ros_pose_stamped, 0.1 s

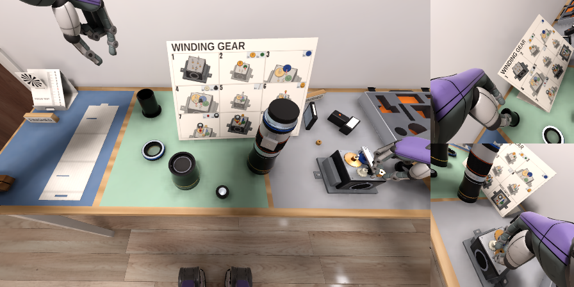R 318 -411 117, 0 -1 -100, 86 52 -1, 6, tips 15 36 124, 24 56 125, 5 58 125, -10 42 56. L 480 220 323, 0 0 -100, -87 50 0, 11, tips 15 -28 124, 15 -65 126, 6 -44 74, -10 -40 66. Base. Head 0 57. Camera 137 0 524, 54 0 -84, 0 -100 0
right_pose: {position: {x: 0.3177, y: -0.4113, z: 0.1170}, orientation: {x: 0.491, y: 0.871, z: -0.004, w: 0.001}}
right_gripper: {position: 0.0058}
right_thumb: {thumb_x: 0.0151, thumb_y: 0.0364, thumb_z: 0.1241}
right_index: {index_x: 0.0241, index_y: 0.0564, index_z: 0.1248}
right_middle: {middle_x: 0.0054, middle_y: 0.0580, middle_z: 0.1252}
right_ring: {ring_x: -0.0099, ring_y: 0.0423, ring_z: 0.0563}
left_pose: {position: {x: 0.4800, y: 0.2203, z: 0.3230}, orientation: {x: -0.501, y: 0.866, z: -0.001, w: 0.002}}
left_gripper: {position: 0.0111}
left_thumb: {thumb_x: 0.0151, thumb_y: -0.0285, thumb_z: 0.1241}
left_index: {index_x: 0.0150, index_y: -0.0653, index_z: 0.1255}
left_middle: {middle_x: 0.0063, middle_y: -0.0437, middle_z: 0.0740}
left_ring: {ring_x: -0.0099, ring_y: -0.0402, ring_z: 0.0656}
base: {forward: 0.0000, left: 0.0000, turn_left: 0.000}
head: {pan: 0.000, tilt: 0.996}

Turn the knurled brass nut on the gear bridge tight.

right_pose: {position: {x: 0.3197, y: -0.4123, z: 0.1170}, orientation: {x: 0.586, y: 0.810, z: -0.004, w: 0.001}}
right_gripper: {position: 0.0000}
right_thumb: {thumb_x: 0.0172, thumb_y: 0.0579, thumb_z: 0.1152}
right_index: {index_x: 0.0218, index_y: 0.0468, index_z: 0.1209}
right_middle: {middle_x: 0.0052, middle_y: 0.0474, middle_z: 0.1203}
right_ring: {ring_x: -0.0098, ring_y: 0.0422, ring_z: 0.0562}
left_pose: {position: {x: 0.4807, y: 0.2199, z: 0.3232}, orientation: {x: -0.501, y: 0.866, z: -0.001, w: 0.002}}
left_gripper: {position: 0.0116}
left_thumb: {thumb_x: 0.0152, thumb_y: -0.0278, thumb_z: 0.1241}
left_index: {index_x: 0.0148, index_y: -0.0654, index_z: 0.1255}
left_middle: {middle_x: 0.0062, middle_y: -0.0439, middle_z: 0.0737}
left_ring: {ring_x: -0.0099, ring_y: -0.0404, ring_z: 0.0654}
base: {forward: 0.0001, left: -0.0001, turn_left: 0.000}
head: {pan: 0.002, tilt: 0.996}
